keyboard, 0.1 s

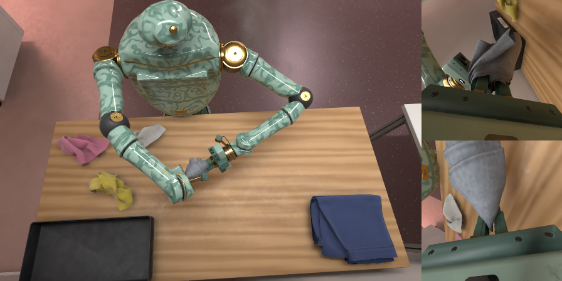R -110 920 203, -4 92 38, 49 35 -80, 10. L -50 900 225, -87 16 -47, 36 86 -37, 13. Base. Camera 1108, 0 93 36, 100 0 0

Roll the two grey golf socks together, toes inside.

R> x3
